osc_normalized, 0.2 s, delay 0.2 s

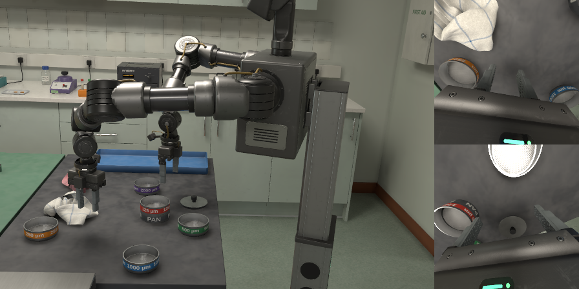R 448 -93 104, 0 0 -100, 0 -100 0, 110. L 589 239 94, -1 -1 -100, -100 7 1, 44. Base. Camera -168 1400 743, 27 -92 -30, -96 -29 5

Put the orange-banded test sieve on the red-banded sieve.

[0.000, 0.000, 0.000, 0.000, 0.000, 0.000, -1.00, 0.168, 0.143, -0.033, 0.012, 0.000, 0.035, 0.19, 0.000, 0.000, 0.000]
